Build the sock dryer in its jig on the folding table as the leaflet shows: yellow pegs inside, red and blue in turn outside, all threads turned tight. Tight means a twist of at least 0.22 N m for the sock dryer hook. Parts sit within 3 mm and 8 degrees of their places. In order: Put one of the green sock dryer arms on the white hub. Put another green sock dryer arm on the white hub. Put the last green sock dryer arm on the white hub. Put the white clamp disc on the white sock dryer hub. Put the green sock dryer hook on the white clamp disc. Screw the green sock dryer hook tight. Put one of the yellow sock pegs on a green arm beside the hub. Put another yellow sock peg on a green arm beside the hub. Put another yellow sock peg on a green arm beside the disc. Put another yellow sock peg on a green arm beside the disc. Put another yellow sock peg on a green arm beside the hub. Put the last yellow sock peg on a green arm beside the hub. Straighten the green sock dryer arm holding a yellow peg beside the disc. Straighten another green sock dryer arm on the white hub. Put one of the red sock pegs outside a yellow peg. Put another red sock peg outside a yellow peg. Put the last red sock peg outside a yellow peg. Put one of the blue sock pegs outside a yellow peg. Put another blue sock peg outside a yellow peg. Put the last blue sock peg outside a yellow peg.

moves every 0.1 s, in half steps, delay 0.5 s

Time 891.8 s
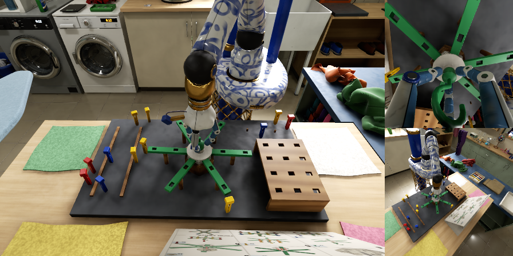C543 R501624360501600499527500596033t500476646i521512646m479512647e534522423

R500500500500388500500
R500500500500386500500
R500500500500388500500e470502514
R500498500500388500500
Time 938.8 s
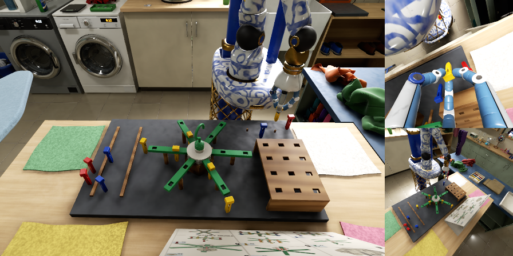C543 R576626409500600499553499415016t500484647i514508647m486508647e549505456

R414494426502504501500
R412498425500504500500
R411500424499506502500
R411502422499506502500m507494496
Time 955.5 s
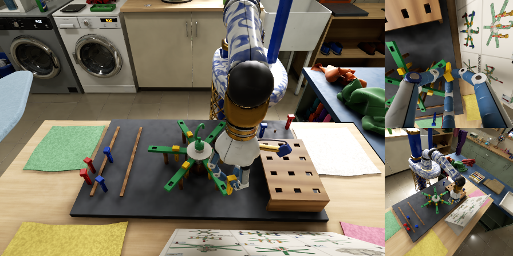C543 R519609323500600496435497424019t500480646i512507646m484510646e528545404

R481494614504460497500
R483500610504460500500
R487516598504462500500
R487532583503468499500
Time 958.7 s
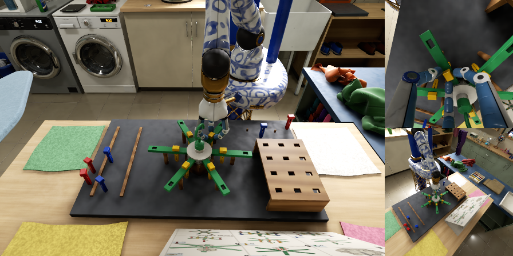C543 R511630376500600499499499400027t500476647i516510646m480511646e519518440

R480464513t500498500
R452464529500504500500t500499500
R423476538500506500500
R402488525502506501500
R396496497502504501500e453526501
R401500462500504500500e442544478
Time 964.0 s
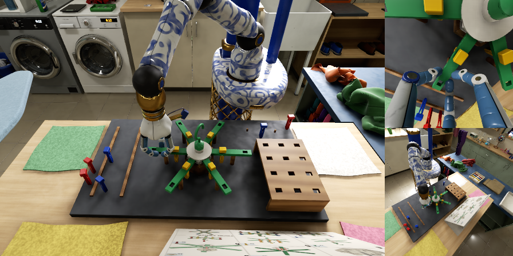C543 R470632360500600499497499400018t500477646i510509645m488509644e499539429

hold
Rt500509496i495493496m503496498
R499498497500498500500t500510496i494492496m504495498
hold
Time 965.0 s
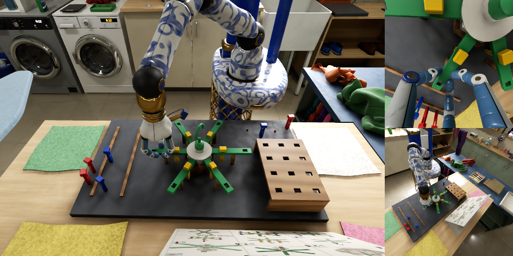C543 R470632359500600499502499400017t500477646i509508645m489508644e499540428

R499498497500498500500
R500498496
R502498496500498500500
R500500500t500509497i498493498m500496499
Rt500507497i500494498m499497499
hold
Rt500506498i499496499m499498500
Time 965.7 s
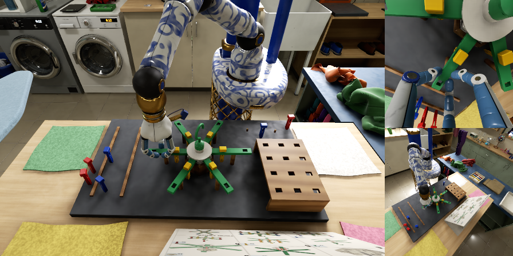C543 R470632358500600500503500400017t500477646i509508645m489508644e499540428

Rt500502499i499498500m500499500
Rt500499500i500500501m500500501
Rt500499500i501500500m499500500
Rt500498500i502501500m498501500
Rt500498500i503501500m497501500
Rt500494500i508503500m492504501
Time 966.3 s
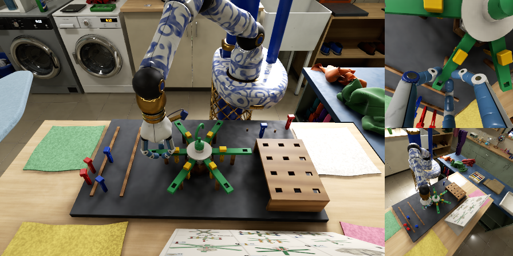C543 R470632358500600500504500400019t500476647i510509646m488509645e499540428

Rt500496500i512505500m491504501
Rt500499500i510504500
Rt500503500m495502501
R502496501i502500501m498500501
R501480503499502502500t500502499i497497499m502498499
R503462508499508502500t500505498i492495498m508495498
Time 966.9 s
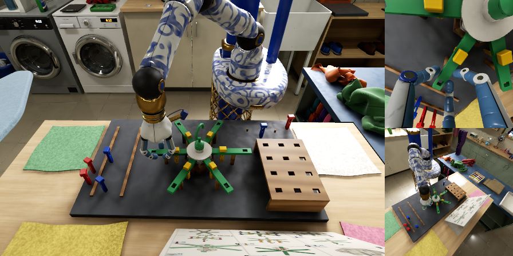C543 R470632358500600500504500400029t500471647i515511646m483511645e499540428

R512452526500528500500t500501500i501500500m500500501
R521454544501550498500
R528472556501562498500
R530492560500568500500i502501501m498501500
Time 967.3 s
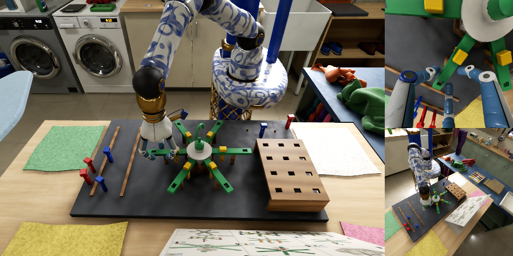C543 R470632358500600500504500400038t500473647i523514646m477513646e500540428

R530504560500568500500e530456535
R528508561501568498500
R528512561501568498500
R528512556501564498500
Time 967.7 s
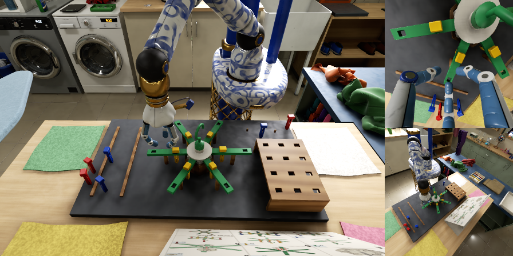C543 R473623365500600499479499402034t500474646i522513646m479512647e504532433

R522508545501552498500
R515506532501536498500
R508504515500518500500
hold
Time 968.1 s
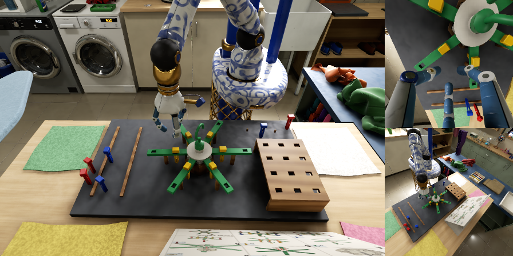C543 R479624377499600499434499425036t500474646i523513647m478513647e511522440

hold
hold
R500514500
R502528501501500498500
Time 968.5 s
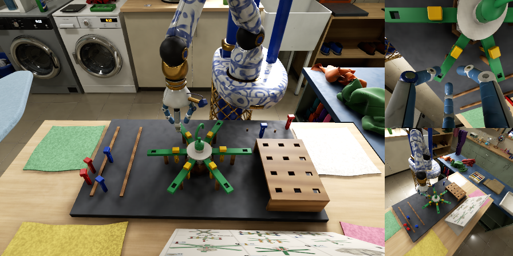C543 R484626386500600499413499451036t500474646i523513647m477513647e517517444

R502530501
R500524500
R500514500
hold
hold
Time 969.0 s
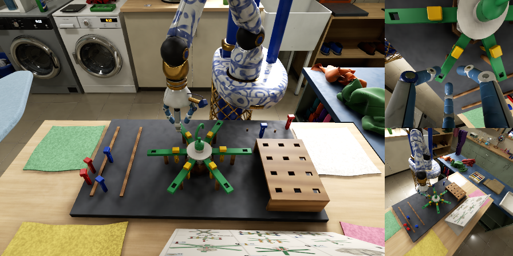C543 R484627386500600499413499451036t500474646i523513647m477513647e517517444

Rt500502500i497498500m502499500
Rt500505500i496497500m504498500
Ri495497500
Rt500505500i495497500m504498500
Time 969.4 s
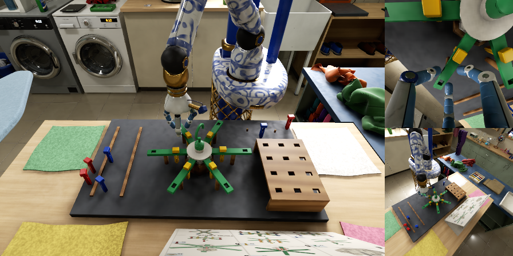C543 R484632386500600499413500452036t500474646i523513647m477513647e514519442

Rt500499500i495497500m504497500
Ri500500499m504497500
Ri501500499m502498499
Rt500507498i495497498m503498498
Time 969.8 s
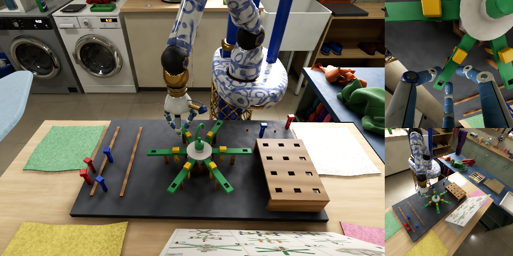C543 R484632386500600499413500452031t500477647i520511647m480512647e515519442

Rt500510497i490494496m506496496
Rt500512496i488492495m509494495
hold
Ri494493496m507493496
Ri493493495m507494496
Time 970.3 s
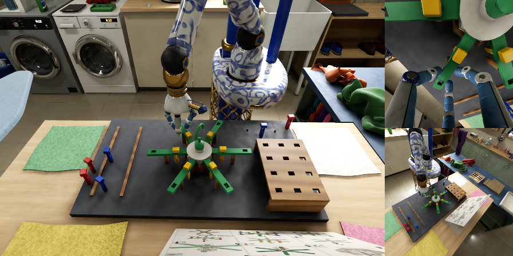C543 R484632386500600499412500452027t500476647i518511646m483510647e515519442

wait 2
R498500499500496500500
R496500498500492500500
R496498498
R496498498
hold
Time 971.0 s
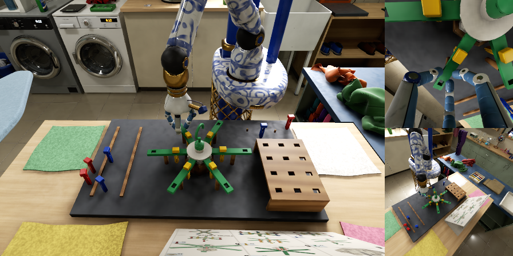C543 R484632386500600499413500452019t500478647i512509645m488510645e515519442

R498500499
hold
R498500499500498500500
hold
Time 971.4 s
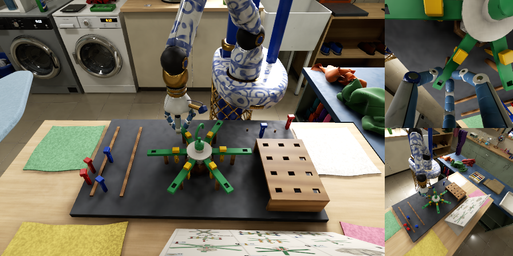C543 R484632386501600500414500448017t500478647i511509644m490509644e514519442

R496500498
hold
hold
hold
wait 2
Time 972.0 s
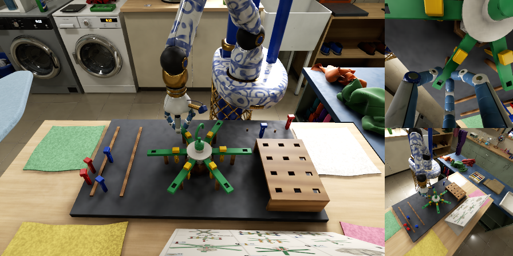C543 R483632386501600500415500448016t500477647i509508643m491508643e514519442

hold
R501502503
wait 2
Rt500510496i496494498m502495499
Rt500506497i501497500m498498500
Rt500500499i509501502m491502503
R500502500t500495500i514504503m486505504
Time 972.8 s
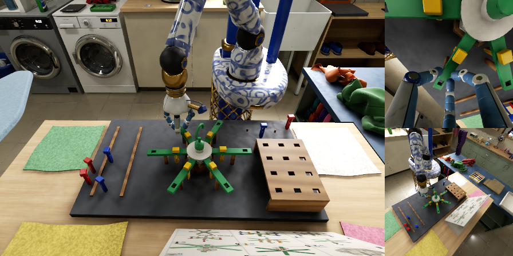C543 R483632386500600499415500448015t500478647i509509643m491509643e514519442

Rt500495500i514505503m485505503
Rt500495500i512504502m488504502
Rt500498500i505502501m495501501
Ri501500500m499500500
R500496500t500503500i497498500m503498500
R504480502t500503499i496498499m504498499
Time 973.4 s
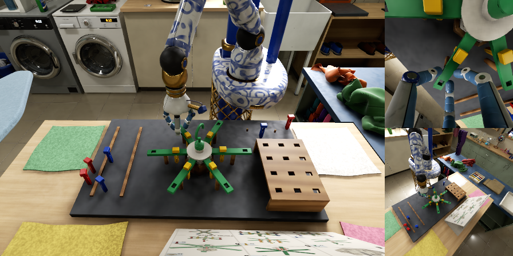C543 R483632386501600500415500448029t500475647i518511646m482512646e514519442

R513464502t500506498i492496497m508496497
R535452506500504500500t500501500i499500500m501500500
R560452510500508500500t500503500i497498499m504498499
R582466514500512500500t500499501i502501501m499501501
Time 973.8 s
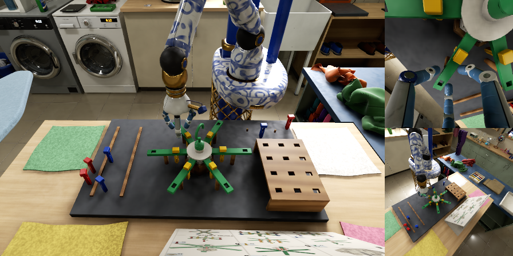C543 R483632386501600500415500448041t500472647i525514647m475514647e514520441

R595482516500512500500t500501500i498499500m502499500
R602494515501514498500t500499501i501501501m498501501
R607502518501514498500
R608506516501514498500
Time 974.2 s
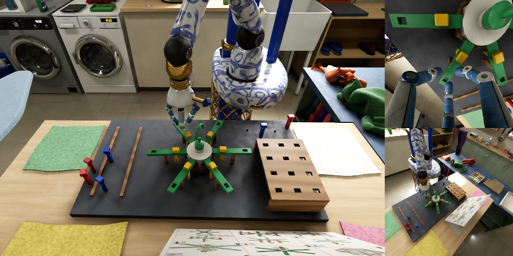C543 R488625386500600499414500449030t500476646i520512646m480512646e518516444

R607506518501514498500
R607506518501514498500
R607506518501514498500
R608504516501512498500
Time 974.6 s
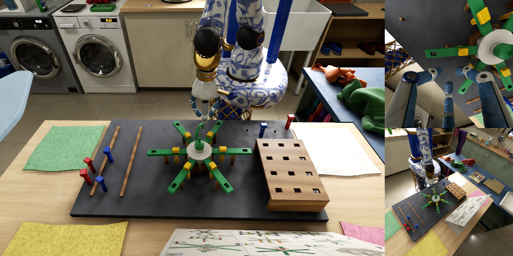C543 R509621390500600499409500458030t500476647i520511646m480511646e531509449

R608504516501514498500
R608506516500514500500
R607506518501514498500
R607506518501514498500
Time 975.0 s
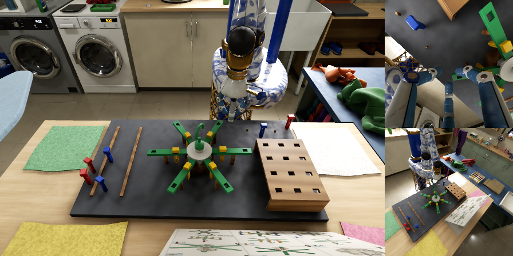C543 R532623393500600499405500467032t500476647i520512646m479512647e541506453

R608506516501514498500e512502490
R606506515499512497500e509504482
R600506514499512497500
R580504511499510497500
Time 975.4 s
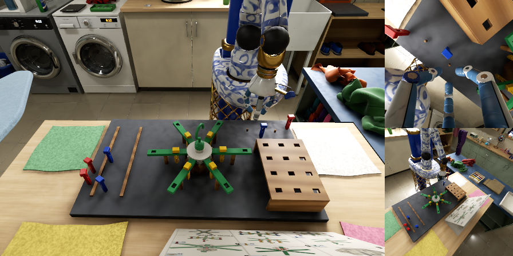C543 R555624397499600499403499477032t500476647i520512646m479512647e549505455

R555504505501508498500
R528502503
hold
hold
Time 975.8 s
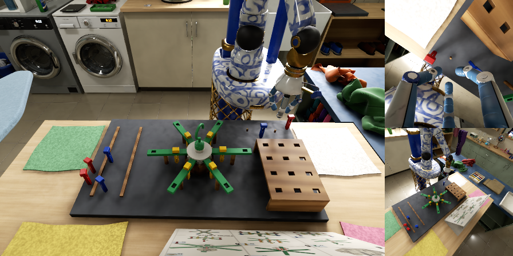C543 R577625401499600499401499487032t500476647i520512646m479512647e552505454

hold
hold
hold
R498498499
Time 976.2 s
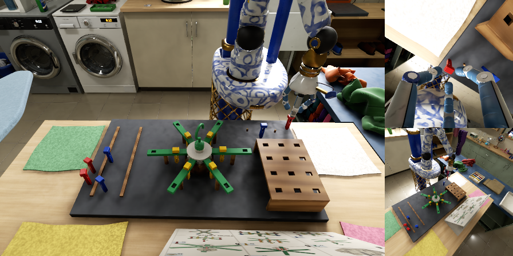C543 R587626402500600500400500491032t500476647i520512646m479512647e555506450

hold
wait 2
R500514500
R500530500500502500500
R500534500
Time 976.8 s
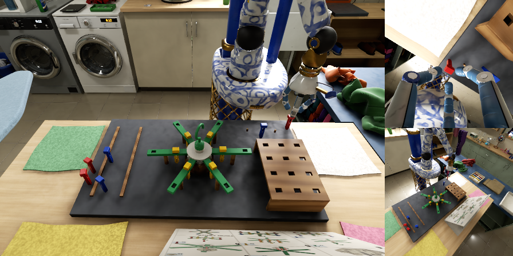C543 R587626402500600500400500491032t500476647i520512646m479512647e554506450

R500526500
R501514503
hold
R500500500
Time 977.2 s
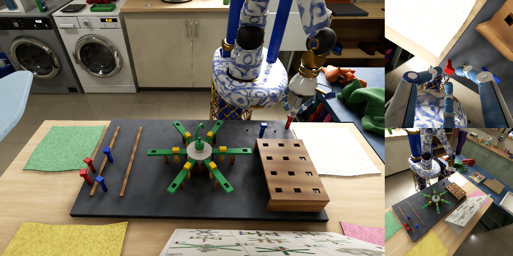C543 R587628402500600500400500491032t500476647i520512646m479512647e554506449

Rt500504500i498499500m502499500
Rt500506500i496498500m504497500
Rt500506500m504497500
Rt500506500i496497500m505497500
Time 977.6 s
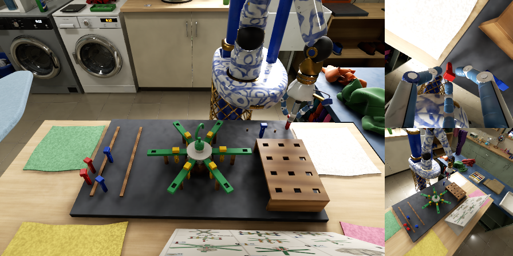C543 R587633402500600500400500492032t500476647i520512646m479512647e554508444

Rt500506500i496497500m505498500
Rt500506500i496497500m505498500
Rt500506500i496498500m505497500
Rt500503498i496498498m504497498
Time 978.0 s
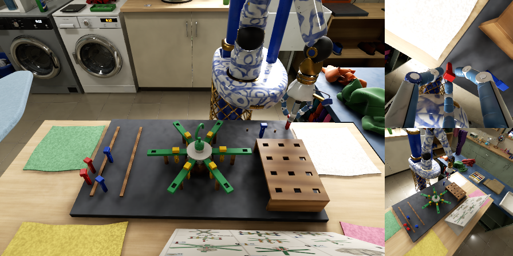C543 R587633402500600500400500492025t500480647i518511646m481511647e555508444

Rt500505496i492496495m508495495
hold
Ri493496496m507497496
hold
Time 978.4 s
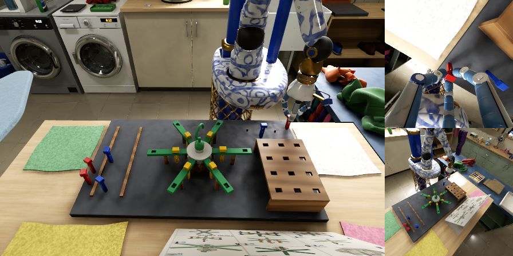C543 R587632402500600500400500492016t500486648i515509647m485509647e555508444

Rt500504498
hold
hold
R494480499
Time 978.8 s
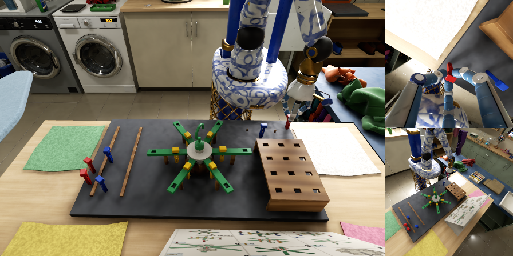C543 R587633402500600500400500492013t500487646i514508646m486507646e554508444

R484462496500496500500
R461450494499484502500
R437450491499474502500
R416458489499466502500
R403470489499460502500
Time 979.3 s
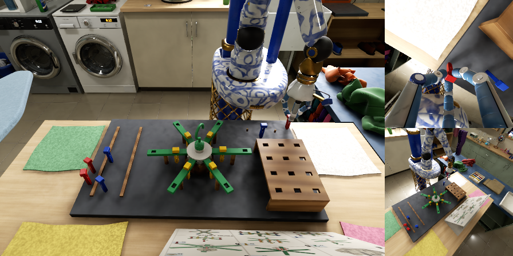C543 R587632402500600500400500492014t500487646i514508646m486507646e555508444

R395478486498458504500
R393482487498456504500
R391484486500454504500
R391484486499454506500
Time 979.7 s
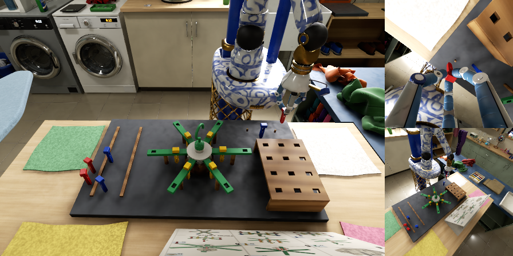C543 R577622401500600498402500479014t500487646i514508646m486507646e554505454

R391484486499456506500
R394486485499456506500
R400490486500458504500
R408494487500462504500
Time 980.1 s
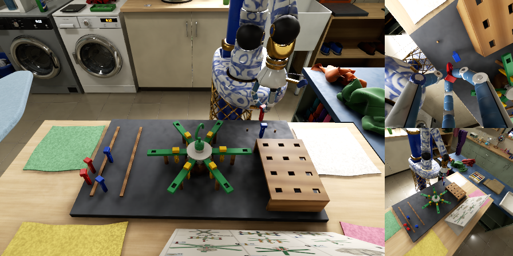C543 R555617398499600497413498450014t500487646i514508646m486507646e553503462

R428502491500472504500
R453510495498480504500t500504499i493498497m508498497
R479510496
R492504498
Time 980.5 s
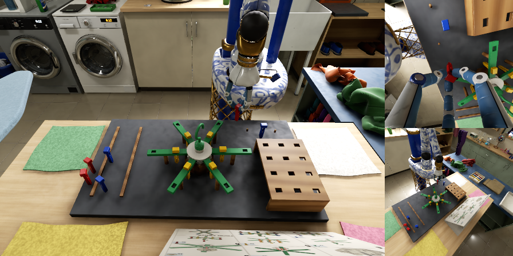C543 R532614395498600495434495425014t500487646i514508646m486507646e549503461

hold
hold
R502506501502500501500
R502514501504500500500
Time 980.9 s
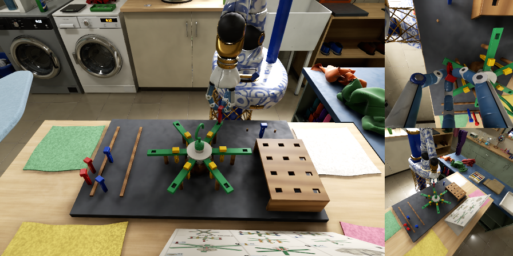C543 R519615393497600494449494414014t500487646i514508646m486508646e544504458

R502526501
R500536500
R500546500
R502552501
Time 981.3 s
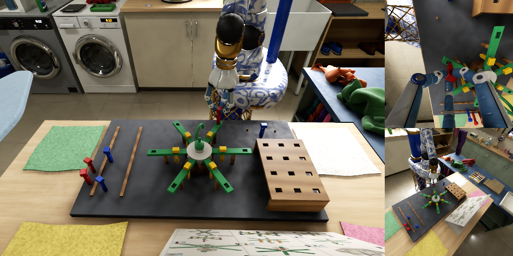C543 R519615393497600494449493414014t500488646i514508646m486508647e543505458

R502542501e475512479
R500526500t500502499i494498498m506498497
R500512500t500501499i498499499m502499499
Rt500499500i501500500m499500500
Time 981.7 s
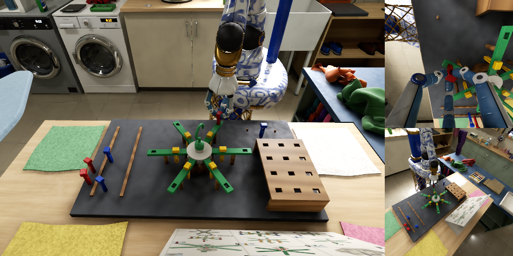C543 R519622393497600496449495414014t500488646i514508646m486508647e541506454

Rt500499500i501501500m499501500
Rt500498500i501501500m498501500
Rt500497500i502501500m498501500
Rt500491501i505503500m496503500
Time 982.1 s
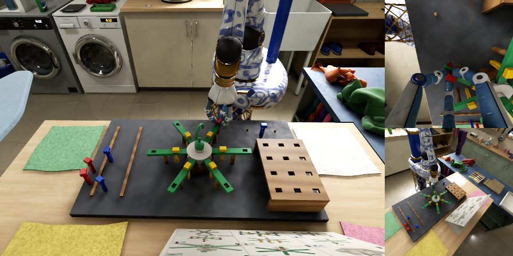C543 R519630393496600496449495414014t500488646i514509646m486508647e536508449

Rt500488501i506503500m495503500
Rt500492500i504502500m496502500
Rt500497500i501500500
hold
